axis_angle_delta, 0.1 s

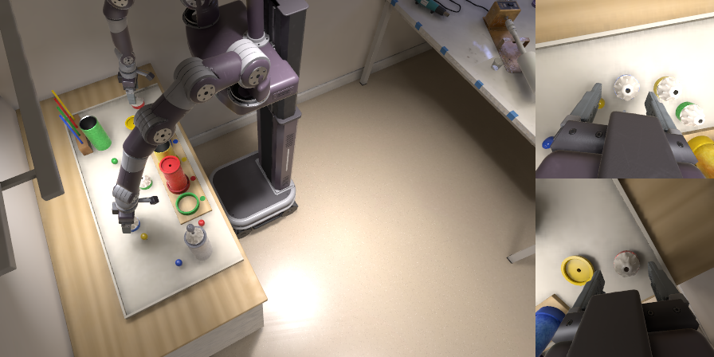R 386 -333 880, 16 -6 -98, -40 -92 -1, 79. L 585 226 883, 28 -11 -95, -35 -94 0, 79. Base. Camera 362 883 2101, -22 -42 -88, -89 46 0

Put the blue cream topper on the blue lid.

right position: 0.0 0.0 0.0
left position: 0.2 -0.4 -0.7
